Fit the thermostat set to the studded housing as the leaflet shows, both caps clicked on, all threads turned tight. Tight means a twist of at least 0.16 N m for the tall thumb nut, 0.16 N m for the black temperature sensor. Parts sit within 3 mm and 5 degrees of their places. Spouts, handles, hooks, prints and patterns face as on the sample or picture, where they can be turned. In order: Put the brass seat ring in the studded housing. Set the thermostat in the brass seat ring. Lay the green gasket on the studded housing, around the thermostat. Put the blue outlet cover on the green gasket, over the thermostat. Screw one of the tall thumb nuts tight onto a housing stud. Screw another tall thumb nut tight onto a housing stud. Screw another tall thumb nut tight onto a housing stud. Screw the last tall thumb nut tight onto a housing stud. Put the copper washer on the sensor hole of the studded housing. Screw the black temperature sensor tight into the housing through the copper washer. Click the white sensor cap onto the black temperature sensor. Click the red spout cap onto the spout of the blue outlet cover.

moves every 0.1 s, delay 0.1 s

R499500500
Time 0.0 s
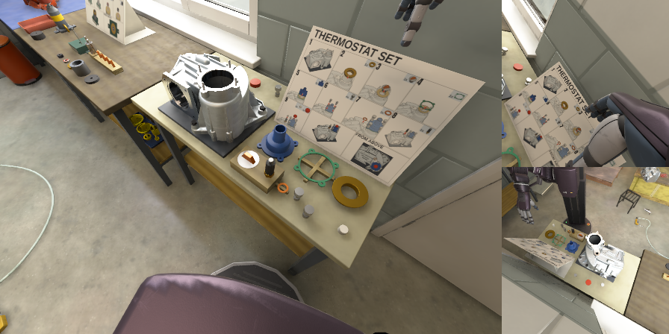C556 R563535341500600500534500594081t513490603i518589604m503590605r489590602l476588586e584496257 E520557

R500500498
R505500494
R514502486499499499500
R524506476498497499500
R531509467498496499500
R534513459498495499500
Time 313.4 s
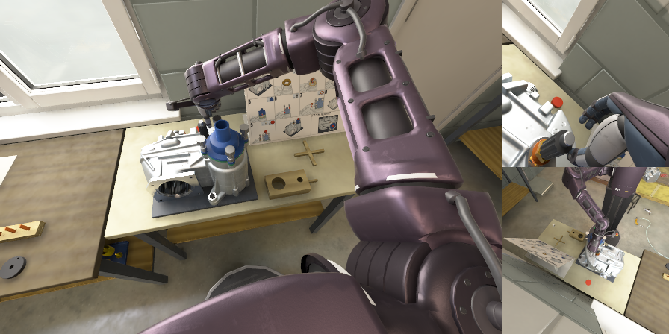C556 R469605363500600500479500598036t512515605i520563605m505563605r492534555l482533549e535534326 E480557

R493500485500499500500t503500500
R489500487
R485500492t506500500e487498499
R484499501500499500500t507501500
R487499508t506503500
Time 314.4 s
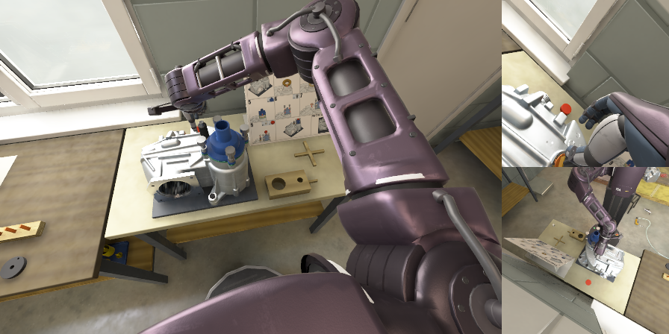C556 R460606359500600500477500597035t516516605i520563605m505563605r492534556l482533550e528535326 E480557

R532499504500499500500e529496501
R524500516t499499500e521497500
R507500519
R494500511
R490500498500499499500
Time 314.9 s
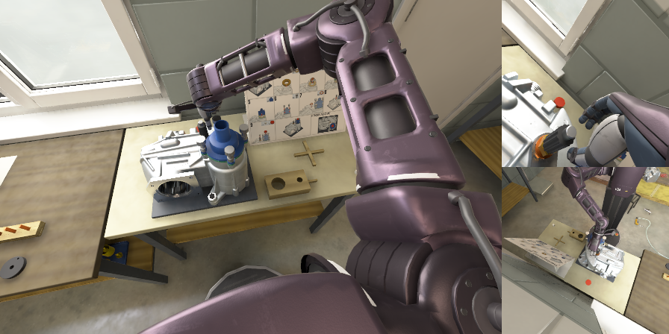C556 R469605363500600500475500597035t513516605i520563605m505563605r492534556l482533550e536534326 E480557

R492499489
R494499485500499500500
R489499486t504499500
R484499491t505499500
R483499500500499500500t506501500
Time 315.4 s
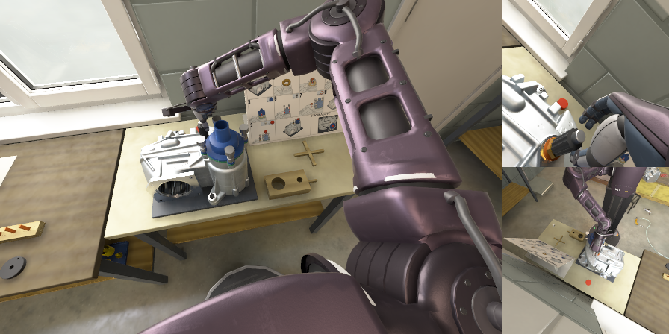C556 R466606359500600500474500597036t509514604i520563605m505563605r492534556l482533550e533534326 E480557

R486499507
R489499506t504505500
R491500500t501506500
R498500490501499500500t500505500
R507499484t498501500e508492499
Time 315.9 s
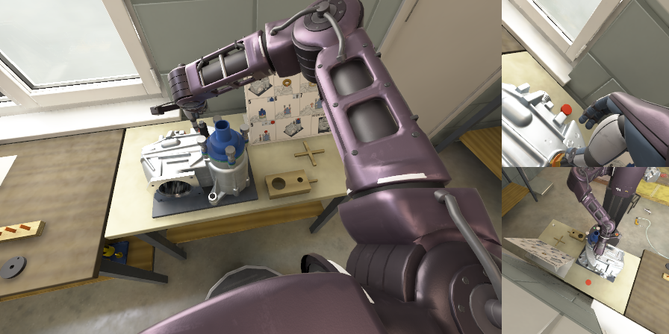C556 R460606361501600500473500596036t515515605i520563605m505563605r492534556l482533550e528535326 E480557

R522498492t497499500
R531499504
R523500516499499500500
R506500519
R494500511500499500500
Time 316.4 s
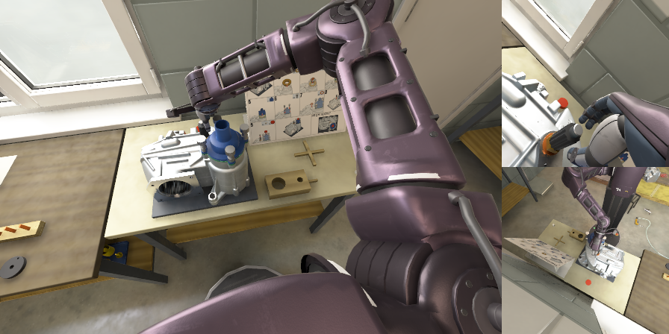C556 R469605360500600500472500596035t513515605i520563605m505563605r492534556l482533550e537533327 E480557

R490500498
R493499488
R494499484500499500500
R490499486t504499500e492496499
R485499492t505500500
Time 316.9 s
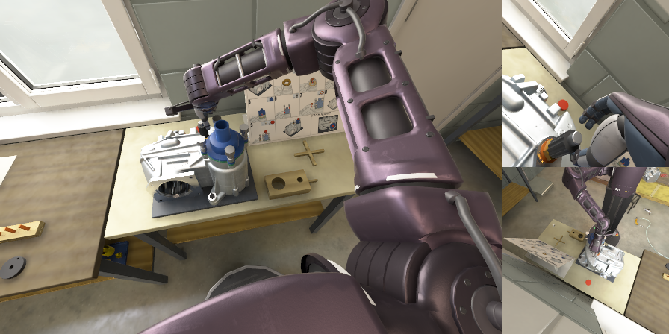C556 R467606360500600500471500596035t509515604i520563605m505563605r492534556l482533550e535534326 E480557

R484499500t506501500
R486500507500499500500
R488500506t504505500
R491500500t501506500
R498499489t500506500
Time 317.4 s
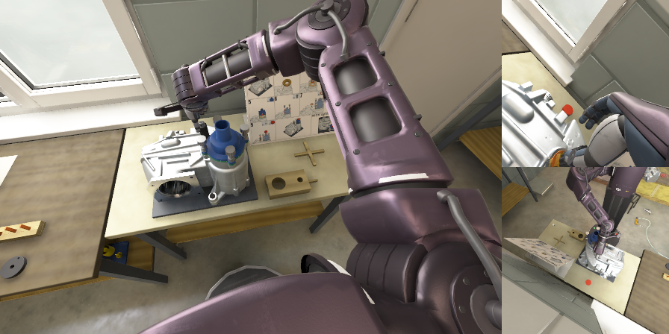C556 R461606361500600500469500595038t515512605i520563605m505563605r492534556l482533550e530535326 E480557

R508499483501499500500t498501500
R522499492t497499500
R531500506500499500500e529495500
R522500518
R506499520
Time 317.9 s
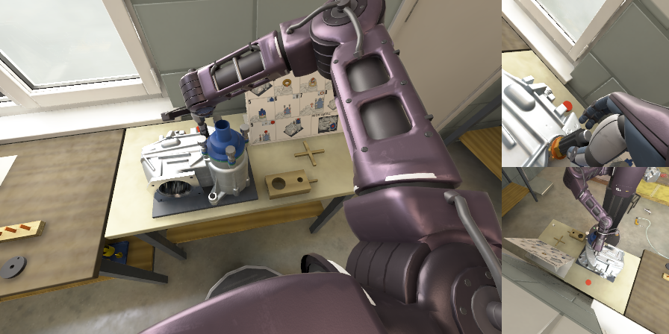C556 R467606358500600501468499595035t513516605i520563605m505563605r492534556l482533550e536533327 E480557

R493500510500499500500
R490499497
R494499488
R495499485
R490499486500499500500t504499500
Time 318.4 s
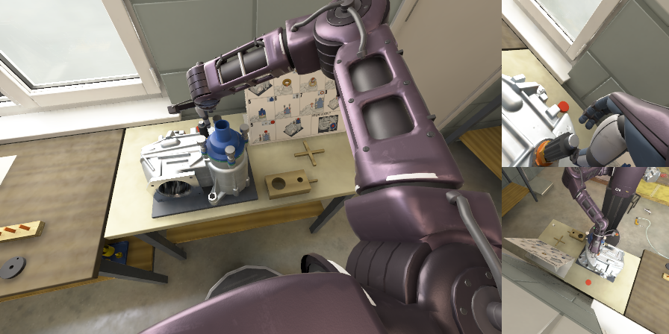C556 R467606362500600500467500594035t509516604i520563605m505563605r492534556l482533550e536534326 E480557

R485499491t505499500
R484499499t506500500
R485499506t505503500
R487500505500499500500t504505500
R490500500t502507500
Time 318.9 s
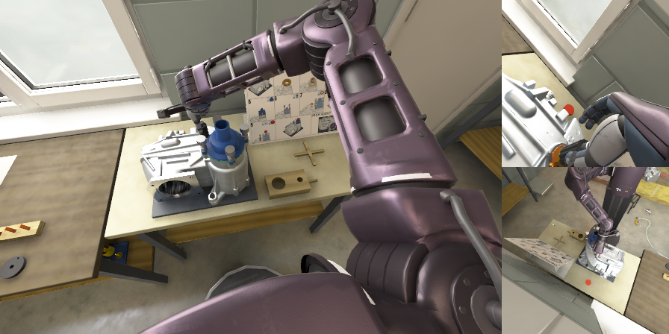C556 R462605360500600500466500594040t514510605i520563605m505563605r492534556l482533550e531535327 E480557

R499499490t500505500e499495499
R509499484t498501500e509491499
R523499493t497499500
R530499508500499500500
R521500519
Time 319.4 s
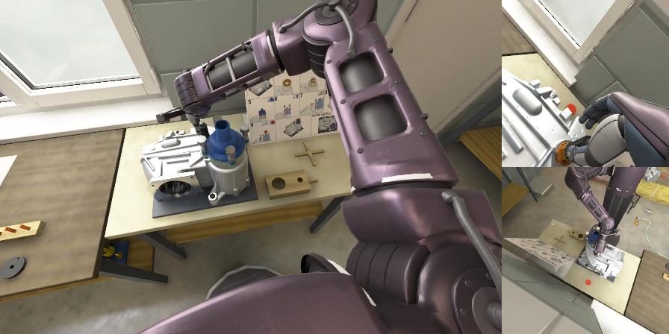C556 R464606357500600500465500594035t514516605i520563605m505563605r492534556l482533550e534533327 E480557

R505500520500499500500
R493500509
R490499497
R494499488500499500500
R495499484
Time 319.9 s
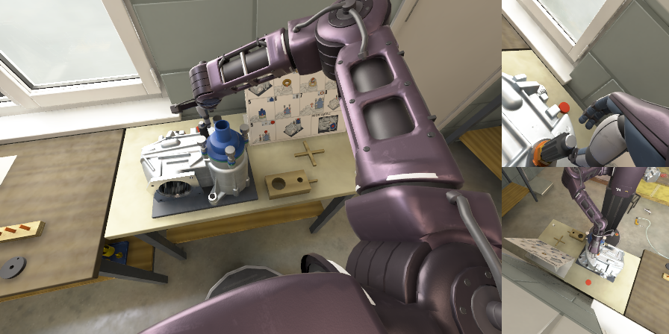C556 R468606363500600500464500593035t511516604i520563605m505563605r492534556l482533550e537534326 E480557

R491499485t504499500
R486499489t505499500e488497499
R488499494t505500500
Rt505502500
Rt503503500
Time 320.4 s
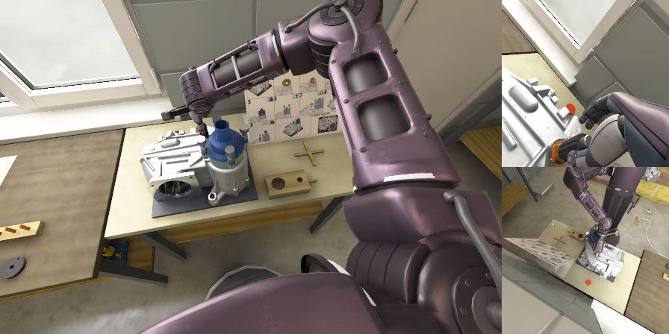C556 R463606358500600500463500593038t512513604i520563605m505563605r492534556l482533550e534533326 E480557

Rt502503500
Rt501503500
R499500499t500503500
R498500500t499503500
R494500504500499500500
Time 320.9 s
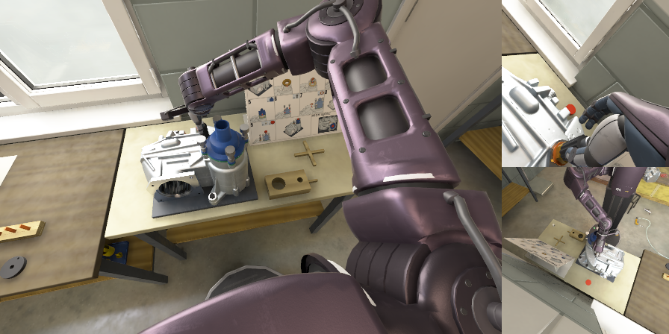C556 R463606358500600500463500593037t515514605i520563605m505563605r492534556l482533550e533533326 E480557

R490500507t499504500
R488500505t499505500
R490500499501499500500t498506499
R499500490t497505499
R510499485t499500500
